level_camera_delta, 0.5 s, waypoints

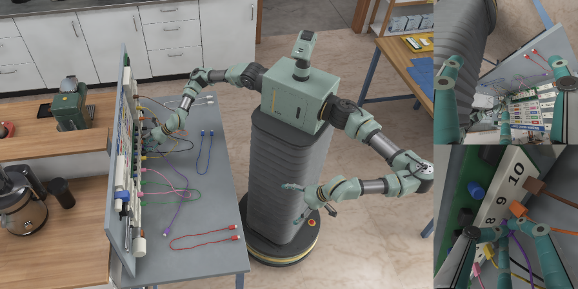R -428 1396 1260, -78 62 -10, 62 79 7, 4, tips 0 -3 139, 13 3 145, -14 3 144. L 278 1206 771, -41 85 34, -22 27 -94, 142, tips 0 82 147, 71 -41 147, -71 -41 147. Base. Camera 1491, -3 74 67, 100 4 0

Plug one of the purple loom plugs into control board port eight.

R493500500500501499514t500512492i468485476m532486476 L499500500500500500500 B500500500
